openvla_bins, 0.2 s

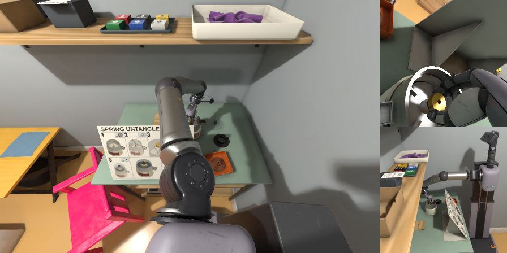R 7 -33 760, 1 62 79, -58 64 -50, 22, tips 11 23 104, 20 57 105, 5 57 105, -8 34 53. Base. Head -86 52. Camera 694, 0 -62 -79

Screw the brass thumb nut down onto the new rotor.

128 128 128 128 181 194 22 130 130 127 128 127 127 128 127 127 128 128 127 128 128 128 128 128
